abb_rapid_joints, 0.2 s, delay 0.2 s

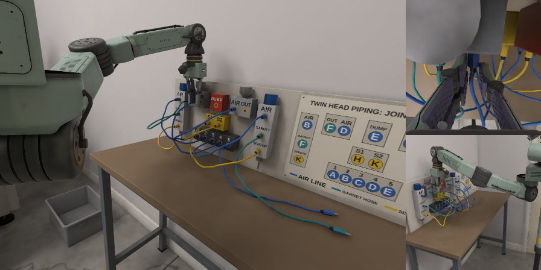R joints -59 111 77 73 -105 -101 -22, 792 186 252, 14 1 -99, 5 -100 0, 15. Torso joints 616. Base. Camera 166 -353 353, 76 58 -29, 63 -77 8
MoveAbsJ [-58.8,111.4,76.7,73.2,-104.5,-100.7,-21.9], vmax, fine, tool0;
g_MoveTo 15.4;
Set_torso [616.3];
Set_base [0.0,0.0,0.0];

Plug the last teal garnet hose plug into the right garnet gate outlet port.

MoveAbsJ [-59.0,111.8,76.2,73.1,-104.9,-101.5,-21.9], vmax, fine, tool0;
g_MoveTo 23.5;
